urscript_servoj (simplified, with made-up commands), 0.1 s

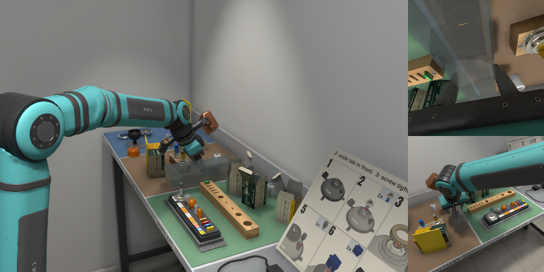R joints -47 6 102 -19 54 48, 590 483 46, 42 6 -91, -14 99 0, 59. Camera 287 -698 636, 24 90 -36, 97 -25 2
servoj([-0.8221, 0.0965, 1.7869, -0.3353, 0.9354, 0.8399])
rq_move(118)

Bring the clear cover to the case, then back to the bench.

servoj([-0.8212, 0.0972, 1.7870, -0.3348, 0.9357, 0.8385])
rq_move(72)
